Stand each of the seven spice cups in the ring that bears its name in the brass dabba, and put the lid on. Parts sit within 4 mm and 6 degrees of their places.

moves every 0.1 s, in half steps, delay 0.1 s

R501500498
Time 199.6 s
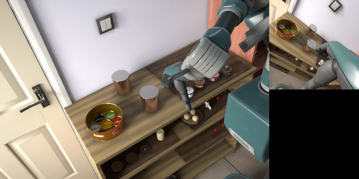C544 R513640386501600500451500587096t515488623i521606624m504606625r487607622l472604602e572593432

hold
Ri501500500r500489501l500498501
Ri502500500m501500500r500458494l502476507
Ri502500500m502500500r502437467l506446496
Rm502500500r503449447l507439468
Rr502476456l505461455
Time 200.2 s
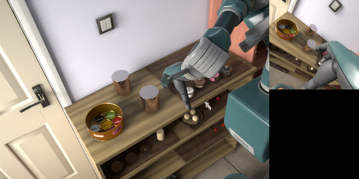C544 R513640386501600500451500587096t515488623i523605624m505606625r488563614l474577609e572593432

Rr501496479l501489465
Rl500501483
Rr500500498
Rr500501496l501500497 B499503500
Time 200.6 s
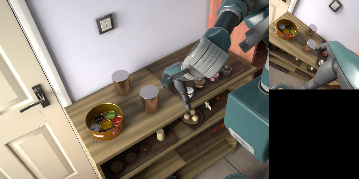C544 R513640386501600500451500587096t515488623i523606624m506606625r490539570l478539563e572593432

B496511501
Rr500500498 B493523501
Rr500500499 B489535502
B486546502
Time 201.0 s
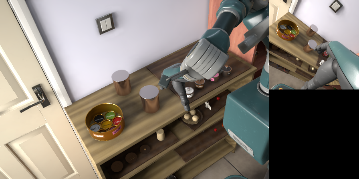C544 R511640383500600500450500587096t515488623i523606624m506606625r490540567l479539560e569593429

B483553503
B482558502
B481560503
B482560503
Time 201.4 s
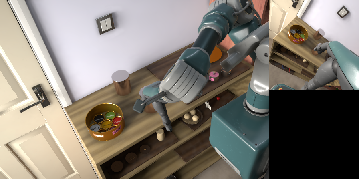C544 R495641366501600500450500586096t515488623i523606624m506606625r490540566l479539560e554593412

B482557503
B484552502
B486545502
B489537502
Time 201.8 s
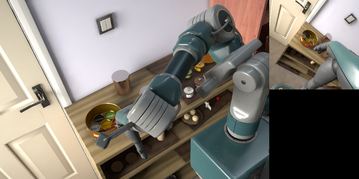C544 R478641346501600500449500586096t515488623i523606624m506606625r490540566l479539560e537593394

B492527501
B495515500
hold
hold
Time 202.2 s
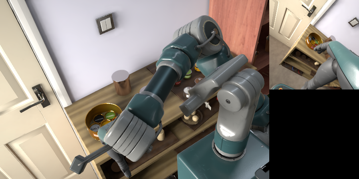C544 R469641336501600501449500586096t515488623i523606624m506606625r490540566l479539560e528592384

hold
hold
hold
hold
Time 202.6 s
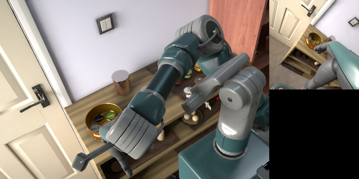C544 R470640337501600500449500586096t515488623i523606624m506606625r490540566l479539560e528593384

hold
hold
E499499
E484493
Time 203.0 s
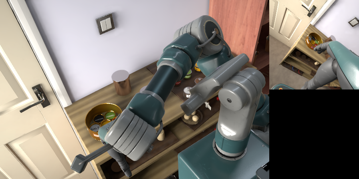C544 R470640337501600500449500586096t515488623i523606624m506606625r490540566l479539560e528593384

E460481
E437471
E432468
E449476
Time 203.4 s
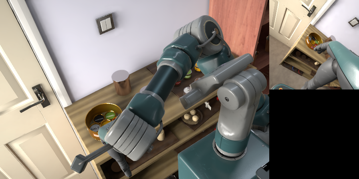C544 R470640337501600500449500586096t515488623i523606624m506606625r490540566l479539560e528593384

hold
hold
hold
hold
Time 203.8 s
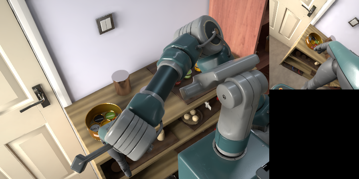C544 R470640337501600500449500586096t515488623i523606624m506606625r490540566l479539560e528593384

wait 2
R510506518t500502501i500495501m500498500
R517512541500502500500t500507501i500489501m500492500e506514545
R526520569500504500500t500511501i501486501m500488500e515518568
R534524586500506500500t500512501i501488500m500488500e530518579
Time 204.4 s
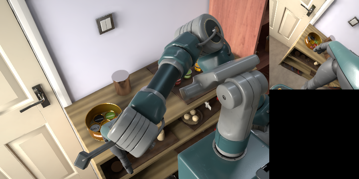C544 R471642340501600500449500586096t515490624i523600625m506604625r490540566l479539560e529594388

R538528596500508500500t500512500i500489500m500488500e552510579
R539528599500510500500t500512500i500489500m500488500e573498566
R539528599502510501500t500512500i500488500m500488500e593482547
R539528599502510501500t500512500i500489500m500488500e594484540
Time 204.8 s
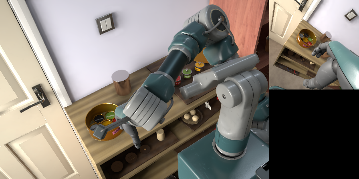C544 R478648360500600500454500589065t515506624i524584626m506588625r490540566l479539560e539596404

R539528599500510500500t500511500i500495500m500490500e579504549
R537528598500512500500t500503500i500497500m500495500
R536530600501512498500t500503500m500497500
R536530600501512498500t500500499i500498500
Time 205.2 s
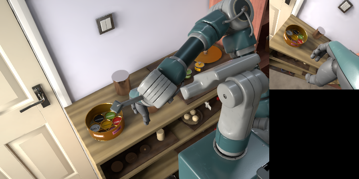C544 R487653381500600500461500592042t515518625i524575626m506575625r490540566l479539560e556596415

R535528597502512501500t500508499i499495499m500495499r500500498l500500498
R535528597502512501500t500501500i500499500m500499500r500501500l500500499
R535528597503514499500t500507499i500497499m500497499r500500499l500500499e569540538
R537530598503514499500t500498500i500502500m500502500r500500501l500500501e569540531
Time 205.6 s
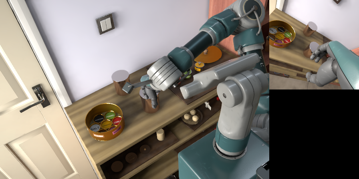C544 R494660402500600500469500595034t515522624i523571625m506571625r490540565l479539559e570605426

R537528598502512501500i500502500e568544529
R537528598500512500500t500497501e565546527
R536528600500512500500
R534530599502512501500
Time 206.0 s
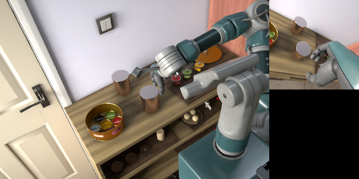C544 R502666424500600499478501597037t515521624i523573625m506573625r490540566l479539559e584614432

R535530597502512501500
R537528598503512499500
R537528598503512499500
R535528597502510501500
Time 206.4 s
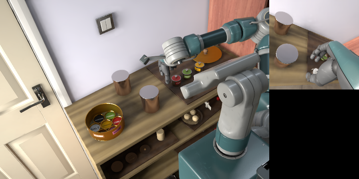C544 R510672445500600499486501599038t515521624i524573625m506573625r490540566l479539560e595623436

R535528597502508501500
R537530598502508501500
R536538595500508500500
R532548589500506500500
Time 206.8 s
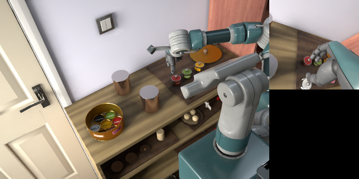C544 R518679466500600500493500600038t515521624i524573625m506573625r490540566l479539560e603631437

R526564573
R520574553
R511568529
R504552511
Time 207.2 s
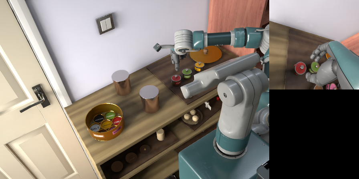C544 R524692482500600499495501600038t515521624i524573625m506573625r490540566l479539560e606639438

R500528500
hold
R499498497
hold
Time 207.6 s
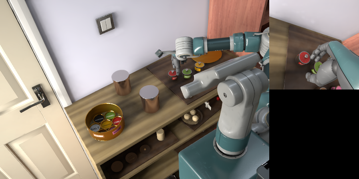C544 R524699484500600499495501600038t515521624i524573625m506573625r490540566l479539560e606642438

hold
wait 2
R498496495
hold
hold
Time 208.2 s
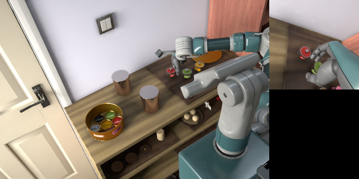C544 R524699484500600500495500600038t515521624i524573625m506573625r490540566l479539560e606642438

hold
R493502515
R488506532
R479510550
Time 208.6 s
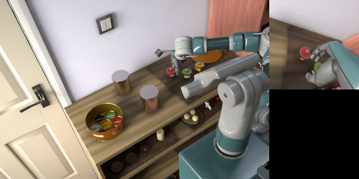C544 R523699486500600500495500600038t515521624i524573625m506573625r490540566l479539560e606642439

R475512559
R478510554
R483508538e470500508
R492502518
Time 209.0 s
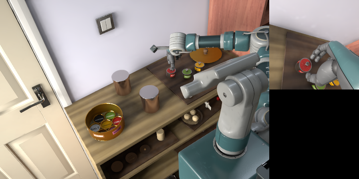C544 R519702497500600499495501600038t515521624i524573625m506573625r490540566l479539560e598644441

hold
hold
hold
R497510497t500504500i500498500m500498500
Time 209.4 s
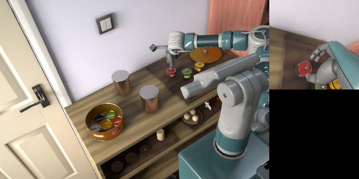C544 R518702499500600499495501600038t515521624i524573625m506573625r490540566l479539560e597643442

R497520497t500506500i500496500m500496500
R499526497i500496500
R499524497t500505500i500496500m500496500
R499520497t500504500i500496500m500496500
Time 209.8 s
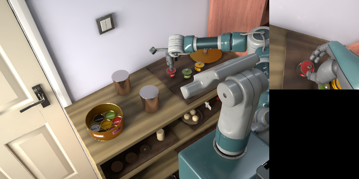C544 R518706499500600500495500600028t515526624i524569625m506570625r490540566l479539560e596644442

R499514497t500504500i500496500m500496500
R501508498t500504500i500496500m500496500
R501502498t500504500i500496500m500496500
Rt500504500i500496500m500496500
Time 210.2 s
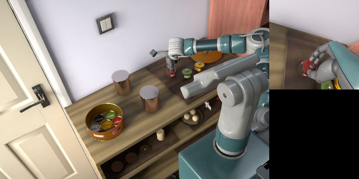C544 R518709499500600500495500600019t516531625i524564625m506565625r490540566l479539560e596646442

R499498497t499504500i500496500m500496500
Rt499505500i500496500m500496500
Rt500505500i500496500m500496500
Rt500505500i500495500m500496500
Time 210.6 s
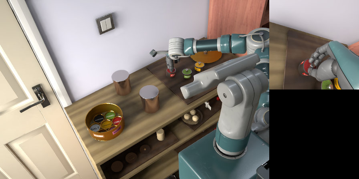C544 R518709499500600500495500600009t515535625i524560625m506560625r490540566l479539560e596646442

Rt500500499i500495500m501500500
Rt500505498i500499499m500499499r500500499
Rt501509497i499498499m500498499r500500497l500500497
Rt501508498i499500499l501500497
